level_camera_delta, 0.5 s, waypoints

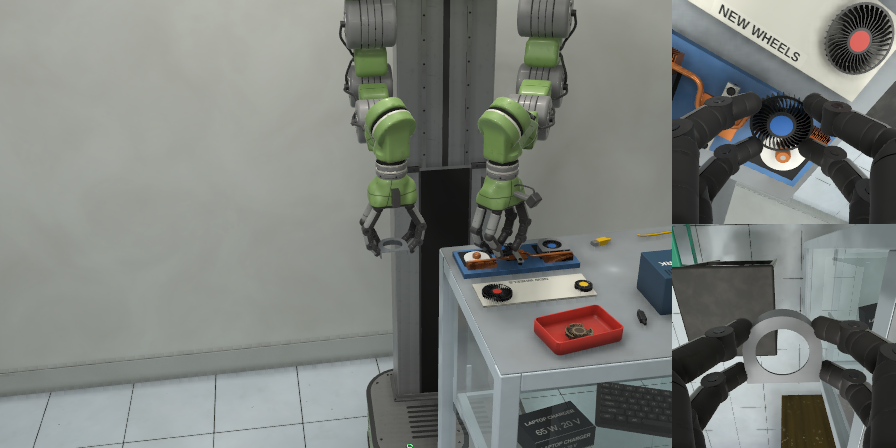R 76 763 1451, 0 100 0, 99 0 11, 39, tips 18 -28 146, 18 26 146, -18 32 146, -18 -34 146. L 283 769 1437, 0 100 -1, -81 0 -59, 28, tips 19 21 146, 18 -24 146, -18 -24 146, -18 19 146. Base. Camera 836, -2 44 90, 100 5 0

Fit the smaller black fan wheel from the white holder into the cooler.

R500500500500500500485t499523493i504467486m504462484r504537486 L474500535500541500485t500488496i500516495m500516495r500485495 B500500500
